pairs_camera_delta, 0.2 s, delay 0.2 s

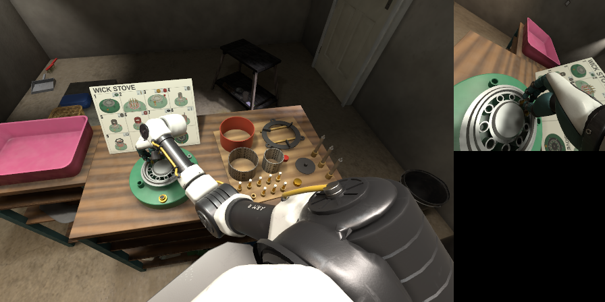R -292 27 807, -9 58 81, -98 -20 4, 0, tips 14 39 124, 24 55 125, 6 50 125, -10 43 56, -22 42 51. Base. Head -39 52. Camera 775, 0 -62 -79

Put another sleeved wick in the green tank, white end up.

position x=+0 y=+8 z=+9 rotation rx=+0.0 ry=+0.0 rz=-0.1 thumb thumb_x=+3 thumb_y=+7 thumb_z=-2 index index_x=-3 index_y=-8 index_z=-3 middle middle_x=+0 middle_y=+0 middle_z=+0 ring ring_x=+0 ring_y=+0 ring_z=+0 little little_x=+0 little_y=+0 little_z=+0 | base forward=+0 left=+0 turn_left=+0.0 | head pan=+0.1 tilt=+0.0
